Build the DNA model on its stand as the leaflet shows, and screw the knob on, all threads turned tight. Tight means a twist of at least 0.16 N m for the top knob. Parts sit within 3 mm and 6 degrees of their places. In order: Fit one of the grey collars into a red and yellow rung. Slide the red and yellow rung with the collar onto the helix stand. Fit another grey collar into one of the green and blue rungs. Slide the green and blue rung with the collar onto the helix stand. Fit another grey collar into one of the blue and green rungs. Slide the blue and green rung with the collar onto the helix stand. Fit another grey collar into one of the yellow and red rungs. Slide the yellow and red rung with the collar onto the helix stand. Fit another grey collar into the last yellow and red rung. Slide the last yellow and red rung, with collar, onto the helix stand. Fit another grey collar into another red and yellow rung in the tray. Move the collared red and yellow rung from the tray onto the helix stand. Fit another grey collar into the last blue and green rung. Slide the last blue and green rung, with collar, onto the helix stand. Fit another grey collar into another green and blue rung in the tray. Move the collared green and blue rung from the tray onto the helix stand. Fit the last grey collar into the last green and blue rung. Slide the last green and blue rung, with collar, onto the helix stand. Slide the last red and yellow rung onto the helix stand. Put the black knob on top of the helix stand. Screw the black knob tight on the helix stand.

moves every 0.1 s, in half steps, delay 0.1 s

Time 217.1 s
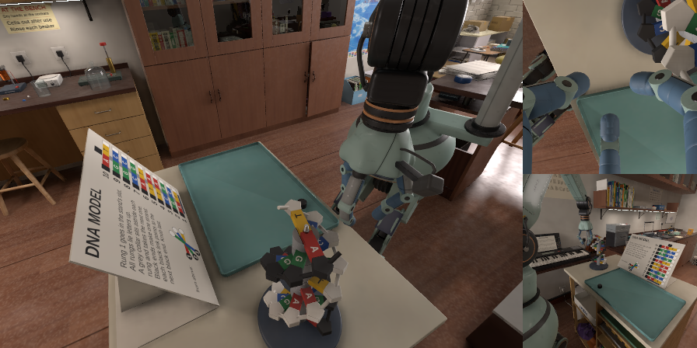C536 R536577327497600498402497521039t500472647i524514647m476514646e572466394

R477562599502426498500
R479562600502426498500
R479560600502426500500
R476562601502424500500
R477560599504426501500
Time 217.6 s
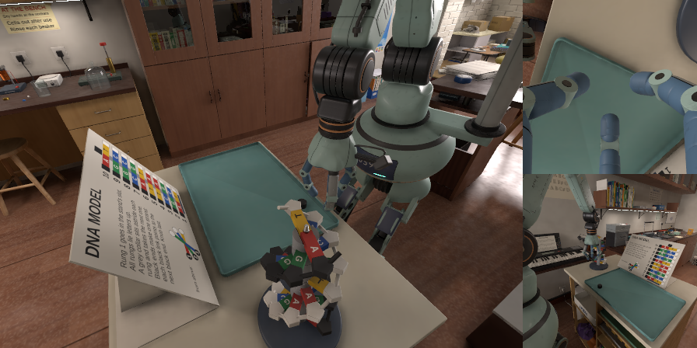C536 R530593355500600498412499453039t500472647i524514647m476514646e567465401

R479560596504428501500
R481562586502434500500
R483564574502444500500
R487558553502460502500
R493550531502476502500
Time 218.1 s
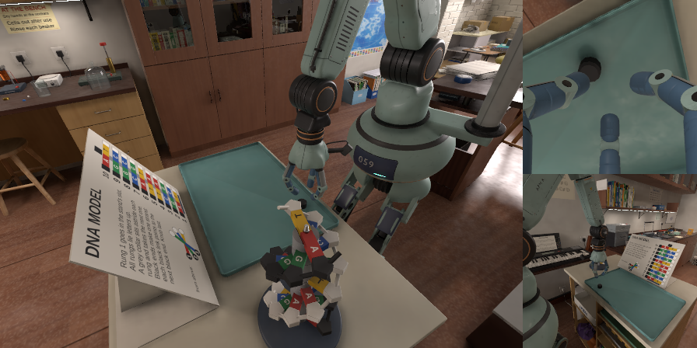C536 R524611380501600499457500410039t500472647i524514647m476514646e556470402

R497538516502488502500
R499524504502496500500
R500510500
hold
R500500500
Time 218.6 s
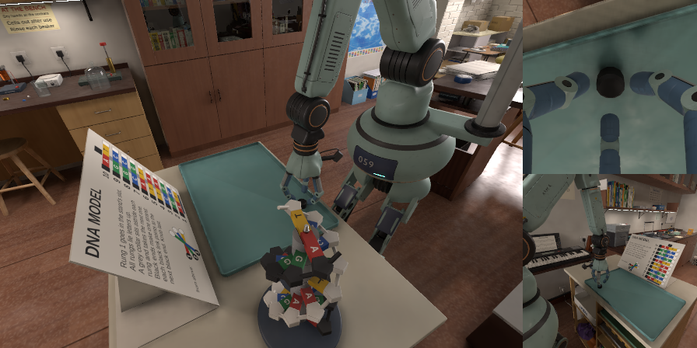C536 R523620384501600500467501405039t500472647i524514647m476514646e550475400

hold
hold
R500506500500496500500
R500514500500494500500
R498520498500492500500
R498524498500488500500
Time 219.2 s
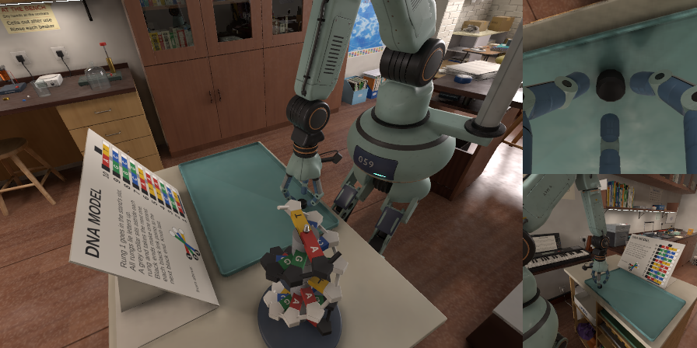C536 R523622384501600500470501405039t500472647i524514647m476514646e549476399

R500522500500490502500
R500516500498492502500
R500508500
hold
hold
